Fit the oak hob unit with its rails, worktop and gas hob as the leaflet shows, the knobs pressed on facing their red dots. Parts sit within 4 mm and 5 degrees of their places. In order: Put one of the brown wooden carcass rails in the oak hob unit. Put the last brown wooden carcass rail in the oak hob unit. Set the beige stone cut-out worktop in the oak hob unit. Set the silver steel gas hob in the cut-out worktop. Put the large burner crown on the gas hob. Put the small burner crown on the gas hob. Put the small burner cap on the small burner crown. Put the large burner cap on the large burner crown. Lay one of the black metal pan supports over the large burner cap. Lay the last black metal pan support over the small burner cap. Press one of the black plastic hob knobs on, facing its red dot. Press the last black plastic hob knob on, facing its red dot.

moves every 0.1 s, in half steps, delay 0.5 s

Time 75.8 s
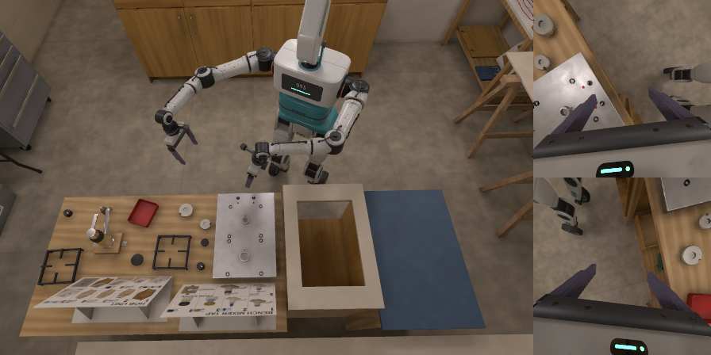C562 R396833454521597492467500406120e417771525 L479833424479597507532500595121e568766430

B543502555
B534501543
B524501530
R498498504 L498498504 B512501515
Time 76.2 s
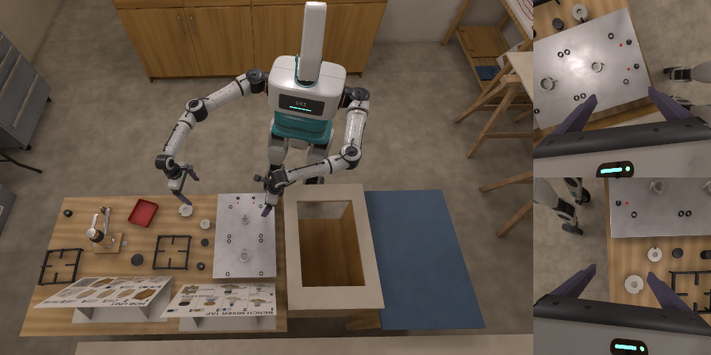C562 R409833398523597498488500401120e416770472 L497833387477597503511500599121e583766413

R495498506 L496498504
hold
hold
hold
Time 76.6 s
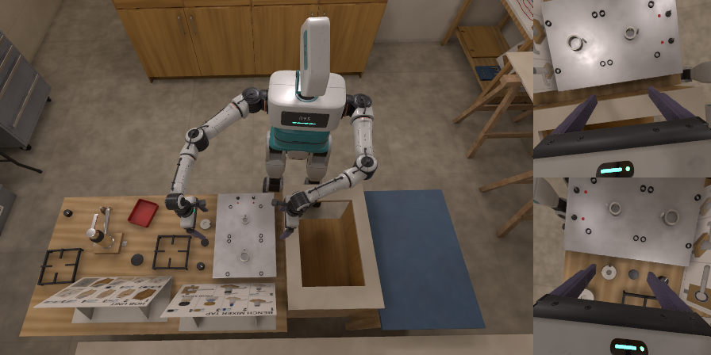C562 R423833368522597501501501400120e419770445 L512833368477597500499500600121e592766405

hold
hold
R500502502 L500502500
R496510504 L496510502
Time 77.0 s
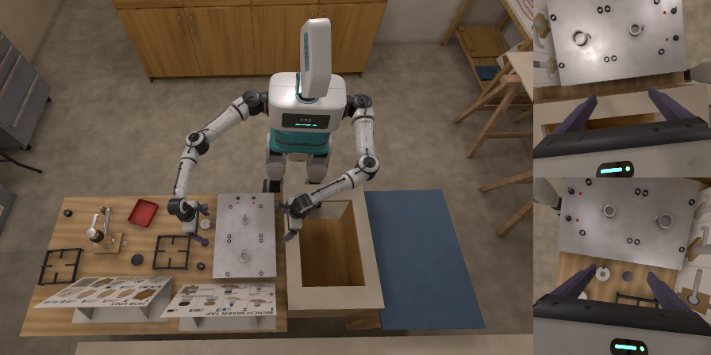C562 R424833366522597500503500400120e420770439 L513833367477597499497500600121e594766404

R491518505500502500500 L492520503500502500500
R489522507 L489524505
R491522507500502500500 L491522505500502500500
R495514506 L496514502
R498504502
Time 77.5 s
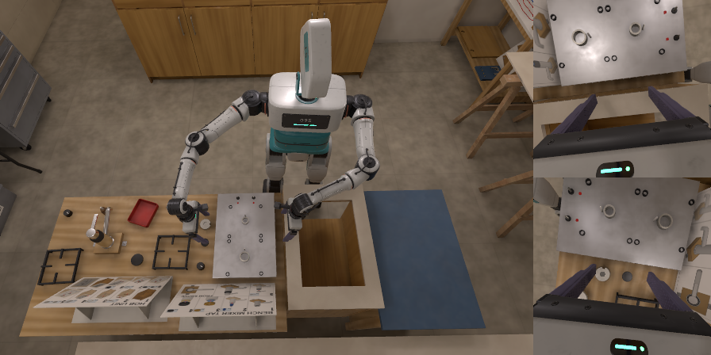C562 R424834365522597501503500400120e420771439 L513833367477597499497500600121e594766404

hold
hold
hold
hold
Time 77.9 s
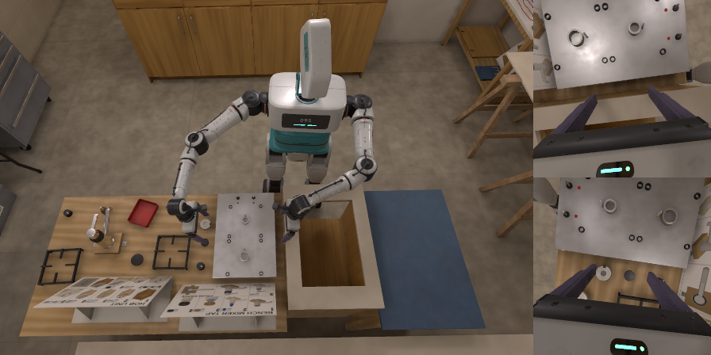C562 R423838367523597500501500400120e419773441 L511838368477597500499500600121e592769404

hold
R502508500 L498508500
R504518500 L496518500
R506532499 L492534501
R510544499 L490544499
R512552499 L488552499
R512554499 L488554501
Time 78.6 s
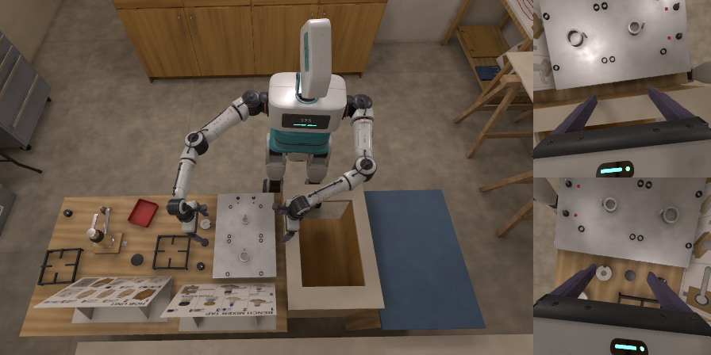C562 R423839367522597500501500400120e419773441 L511839367477597500499500600121e592769404

R510550501 L488550499
R510544501 L490542499
R510536501 L492536501e482512502
R508528499 L492530499
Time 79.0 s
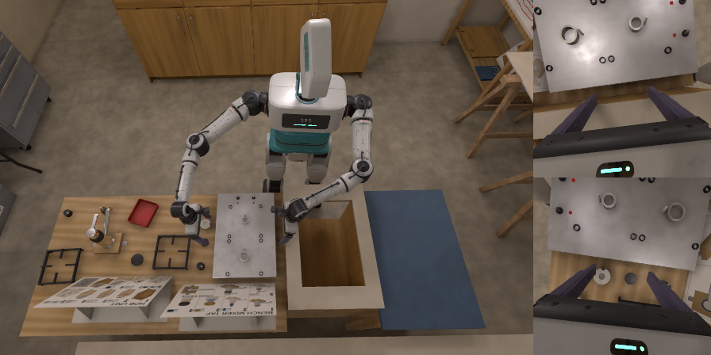C562 R425848367523597500501500400120e420777441 L509848367477597500499500600121e589774405

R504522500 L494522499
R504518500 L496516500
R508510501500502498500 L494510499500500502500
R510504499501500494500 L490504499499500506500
